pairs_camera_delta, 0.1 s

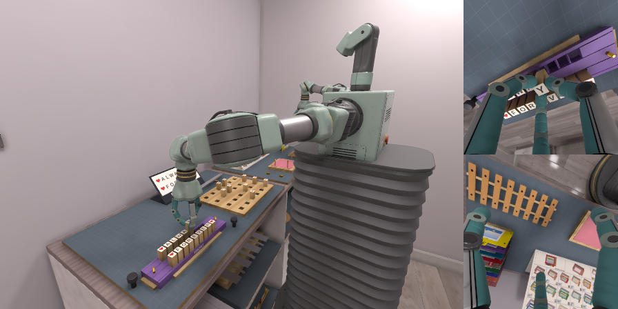R 517 -240 1541, 2 96 28, -64 23 -73, 142, tips 0 -82 147, 71 41 147, -71 41 147. L -140 218 692, -1 97 25, 53 -20 82, 16, tips 0 15 146, 14 -7 147, -16 -8 147. Base. Camera 492, -2 -96 -28

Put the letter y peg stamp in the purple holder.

R: position x=+0 y=+0 z=+0 thumb thumb_x=+0 thumb_y=+0 thumb_z=+0 index index_x=+0 index_y=+0 index_z=+0 middle middle_x=+0 middle_y=+0 middle_z=+0 | L: position x=-1 y=+0 z=+0 rotation rx=-0.4 ry=+1.1 rz=+1.8 grip=-15 thumb thumb_x=+0 thumb_y=-3 thumb_z=-2 index index_x=-10 index_y=+3 index_z=-5 middle middle_x=+11 middle_y=+3 middle_z=-5 | base forward=+0 left=+0 turn_left=+0.0
